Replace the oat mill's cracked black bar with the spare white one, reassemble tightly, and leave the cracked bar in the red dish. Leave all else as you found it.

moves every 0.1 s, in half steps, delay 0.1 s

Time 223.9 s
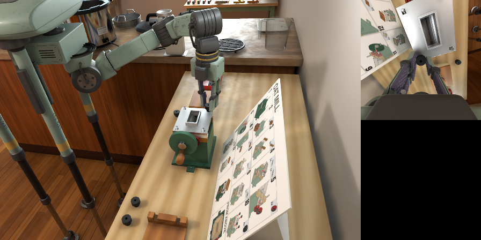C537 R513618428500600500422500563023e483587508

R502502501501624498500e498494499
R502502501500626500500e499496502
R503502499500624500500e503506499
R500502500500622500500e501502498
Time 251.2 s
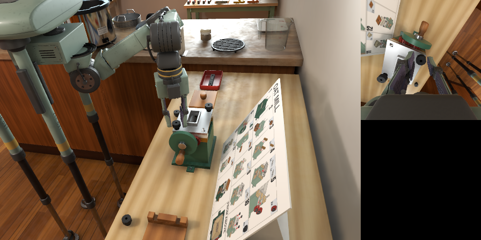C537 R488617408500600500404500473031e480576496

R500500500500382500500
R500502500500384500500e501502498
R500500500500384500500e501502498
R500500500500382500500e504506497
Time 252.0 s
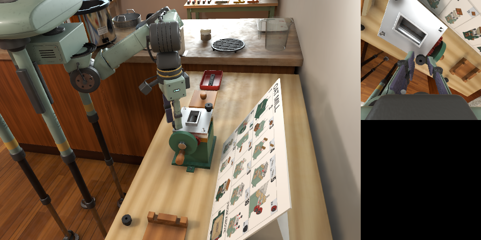C537 R488617408500600500553500415031e480576496

R500500500500392500484
R500500500500432500500
hold
hold
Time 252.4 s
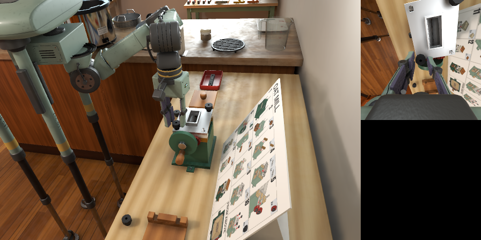C537 R488617408500600500593500463024e479574496

hold
hold
hold
hold
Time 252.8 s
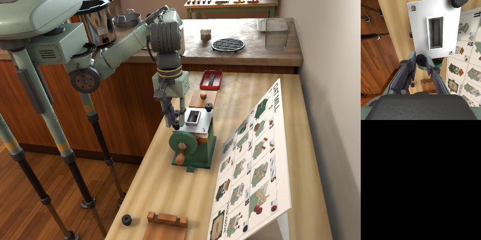C537 R488617408500600500593500462023e479574496

hold
hold
R500500500500548500500
R500500500500596500500e516532495
R500500500500614500500
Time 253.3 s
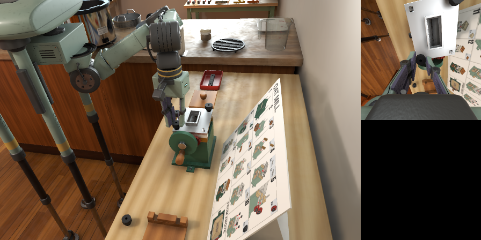C537 R488617408500600500581500441022e481578495

R500500500500616500500e516536491
R500500500499616502500
R500500500499614502500e512530491
R500500500500618500500e503506499
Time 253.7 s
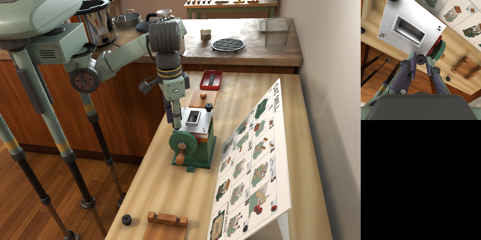C537 R488617408500600500508500400022e484586493

R500500500500618500500e501502498
R502500501500618500500e499496502
R502500501500618500500e500500500
R502500501500618500500e496492503
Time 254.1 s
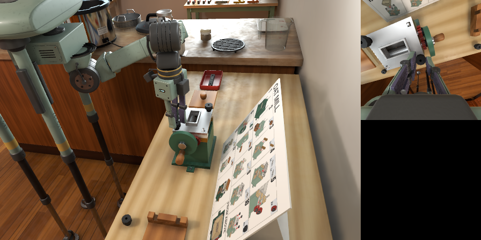C537 R488617408500600500437500422022e484585493

R503500499500618500500e499498502
R503500499500616500500e500500500
R503500499498616499500e500500500
R503500499498618499500e502506501
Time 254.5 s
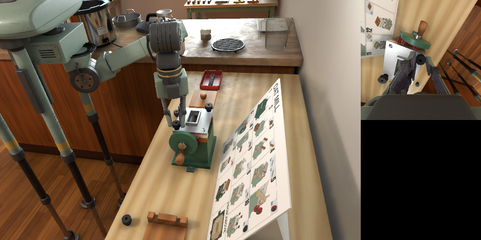C537 R488617408500600500400500509022e484585494

R503500499500616500500e499496502
R501500498500616500500e501502498
R501500498500614500500e499498502
R501500498500618500500e500502500
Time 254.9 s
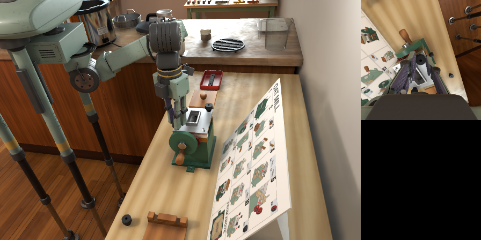C537 R488617408500600500434500575022e484585494

R501500498500618500500e499498502
R501500498500618500500e499500502
R501500498500616500500e501504503
R501502498500618500500e499498502
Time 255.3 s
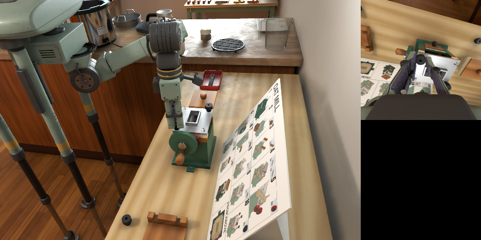C537 R488617408500600500514500599022e484585494

R501502498500618500500e503506499
R501502498500616500500
R501502498500608500510e502506496
R501502498500568500508e494484506
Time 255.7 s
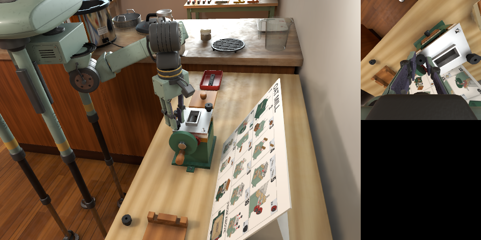C537 R488617408500600500590500544023e485587493

R500500500500526500500
hold
hold
hold
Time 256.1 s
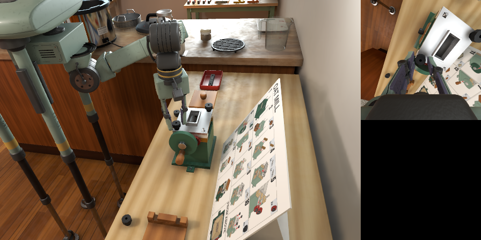C537 R488618408500600500597500524031e484586493

R500500500500450500500e494488506
R500500500500400500500e488470509
R500498500500382500500
R500498500500380500500e483462511
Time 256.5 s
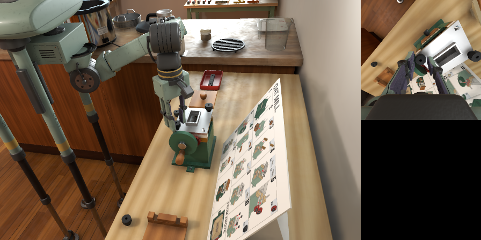C537 R488618408500600500576500565031e483583494

R500500500500378500500
R500500500500378500500e493486505
R498500499500380500500
R500500500500378500500e499500502
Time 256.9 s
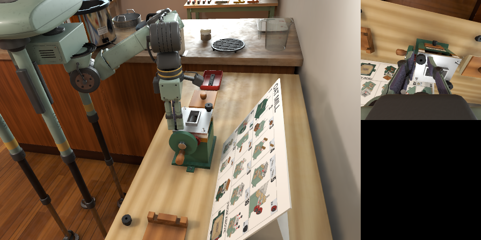C537 R488618408500600500495500600031e481577496

R499498502500380500500e502504501
R500500500500378500500e502504501
R500500500500380500500e499498502
R500500500500382500500e499498502
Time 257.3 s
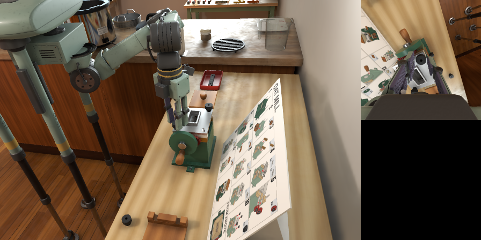C537 R488617408500600500413500550031e480576496

R500500500500378500500e502504501
R500500500500376500500
R500500500500380500500e500500500
R500500500500380500500
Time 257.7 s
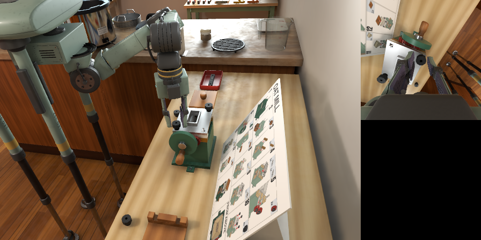C537 R488617408500600500407500463031e480576496

R500500500500378500500e503506499
R500500500500378500500
R500500500500382500500e503504499
R500498500500382500500e502502496
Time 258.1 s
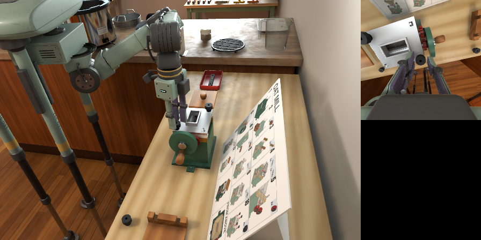C537 R488617408500600500471500404031e480576496

R500500500500378500500e501502498
R500500500500380500500e503506499
R500500500500382500500e500502500
R500500500500386500483
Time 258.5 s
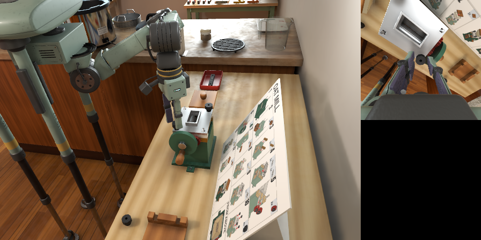C537 R488617408500600500548500412031e480577496

R500500500500430500500
R500500500500474500500
hold
hold
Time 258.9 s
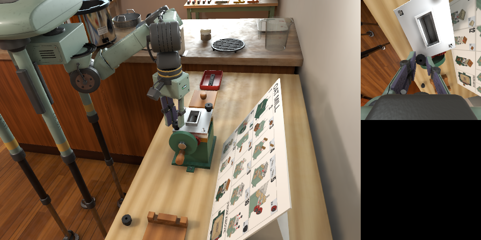C537 R488617408500600500580500441023e479575496

hold
hold
hold
hold
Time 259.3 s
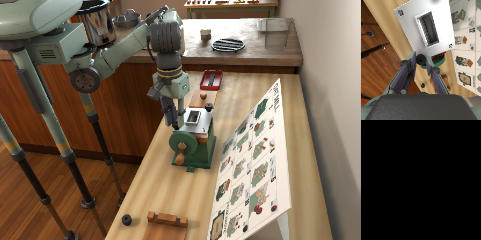C537 R488617408500600500580500440023e479575496

hold
R500500500500550500500
R500500500500600500500e516532495
R500500500500618500500
R500500500500622500500e517538494
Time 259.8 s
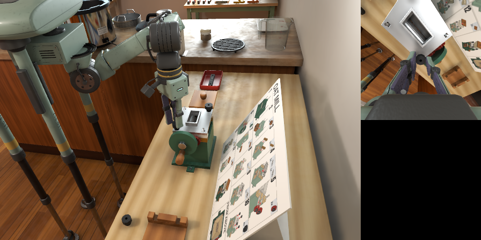C537 R488617408500600500544500410022e481578495

R500500500500620500500
R500500500500620500500e510524494
R500500500500622500500e501504498
R500500500500622500500e501504498
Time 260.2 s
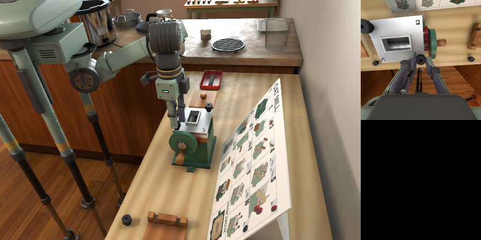C537 R488617408500600500457500410022e484585493

R502500501500620500500e499498502
R503500499500618500500e501502498
R503500499500618500500e500498500
R503500499500620500500e500500500
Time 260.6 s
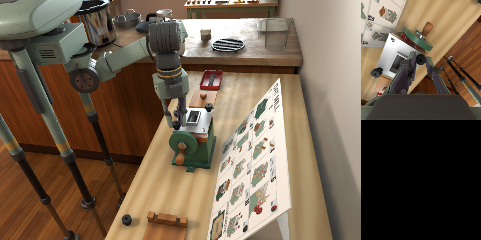C537 R488617408500600500401500489022e484585494

R503500499500618500500e497494501
R503500499500620500500e499498502
R503500499500620500500e501500498
R501500498500622500500e501500498
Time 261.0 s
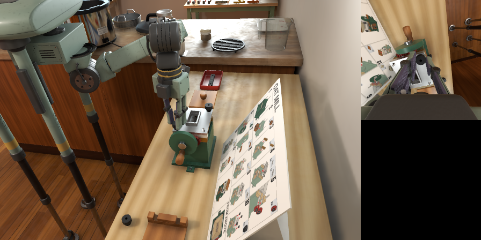C537 R488617408500600500421500562022e484585494

R503500499500622500500e502506496
R503500499498624499500e499498502
R501500498498622499500e500500500
R499500497498626499500e497494501
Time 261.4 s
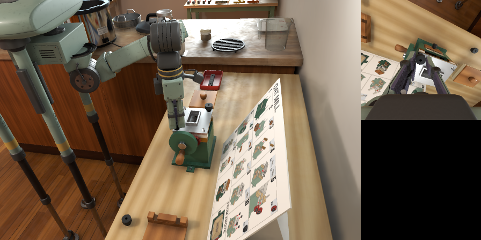C537 R488617408500600500499500600023e484585494

R498500499500622500500e501504498
R498500499500622500500e500498500
R500502500500628500500e503504499
R501502498500618500515
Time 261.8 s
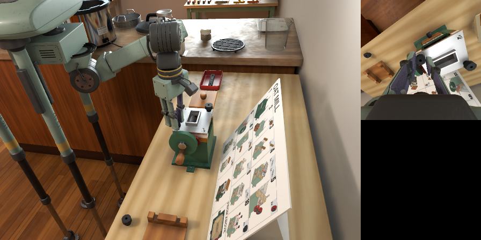C537 R488617408500600500577500564023e484585494

R500502500500576500500e506518494
hold
hold
hold
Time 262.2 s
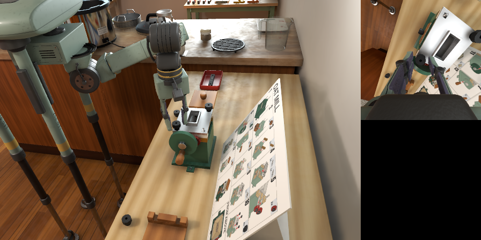C537 R488618408500600500597500525039e485587493

R500500500500500500500
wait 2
R500478500
R500460504500492500500
R498468533500456500500e489472528
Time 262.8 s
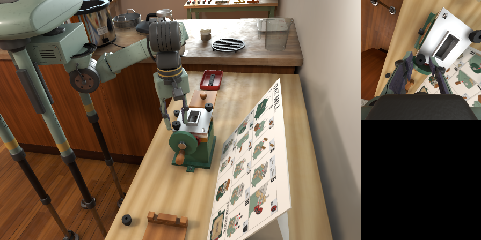C537 R488614408500600500597500525039e484585492

R497486563500418500500e484472566
R496496578500400500500e479472584
R496500578499396502500e473474586
R496502578499394502500e466472586
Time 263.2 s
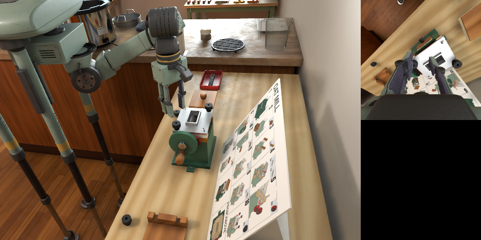C537 R488612419500600500573500569039e481581504

R494504577502396501500e460470581
R493502579502396501500e452466579
R495504579502392501500e460490576
R496506578499392502500e462500573
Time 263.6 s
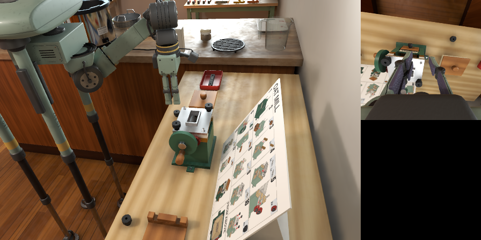C537 R486612436500600500503500600039e473574522

R497510576499394502500e462506568
R496518573502396501500e461506563
R496528569502396501500e457504561
R497536567502394501500e460514560
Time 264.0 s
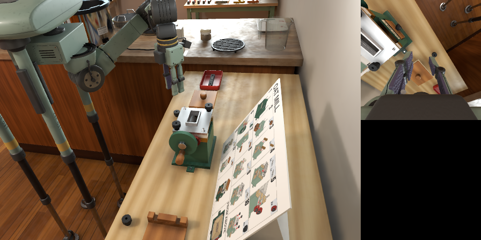C537 R486615453500600499431501572039e464575538

R496544566502396501500e455510557
R496564562500400500500e462528557
R496580553500414500500e470538550
R498590533499444502500e483538534
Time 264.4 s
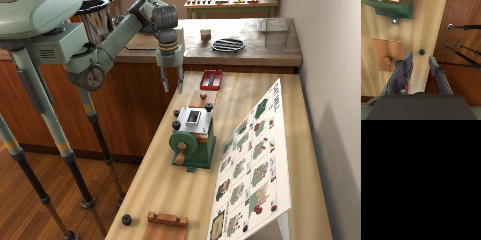C537 R485625467501600500400501503039e455579551

R499586513500476500500e498530517
R501566503e505524507
R500542500e506518501
R500520500e503508499
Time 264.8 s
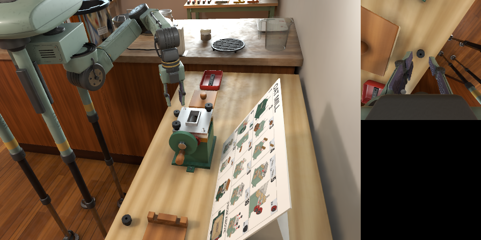C537 R485642471500600500403500477039e453586556

R500504500500500500500
hold
hold
hold
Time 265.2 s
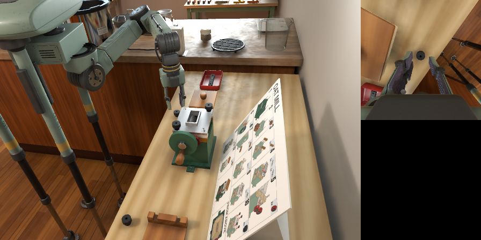C537 R484645471500600500403500477039e454587556

R501510498
R501522498
R500526500
R499522502
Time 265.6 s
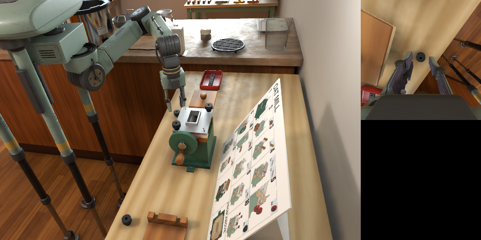C537 R485648471500600500403500477039e454588556

R500518500
R500516500
R500510500
hold
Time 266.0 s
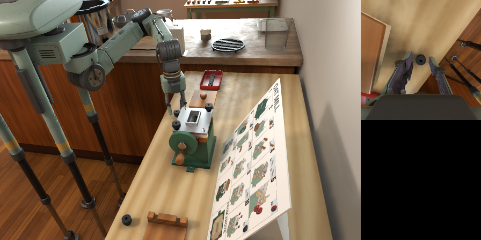C537 R485652471500600500403500477039e455590557

hold
R500500500500500500476
hold
hold
hold
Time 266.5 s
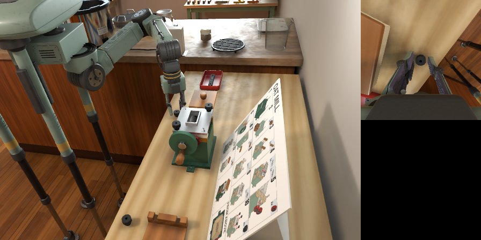C537 R485652471500600500403500477026e455591557

hold
hold
hold
hold
